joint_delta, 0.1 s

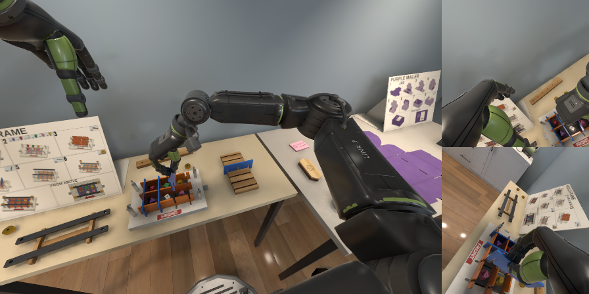R joints 95 26 -88 100 101 -57 -13, 435 37 176, 2 -1 -100, 10 99 -1, 1, tips 15 39 124, 23 55 125, 6 54 126, -10 42 56, -22 42 51. L joints 124 36 -77 101 90 -102 64, 443 128 424, 0 0 -100, -100 0 0, 96, tips 15 12 123, 21 -106 124, 4 -106 125, -13 -107 122, -28 -104 102. Torso joints 355. Base. Camera 102 -24 550, 70 -22 -68, -29 -96 0

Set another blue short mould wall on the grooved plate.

R462476493485490511448499t501511496i499495498m500494497r500500500l500500500 B500500500
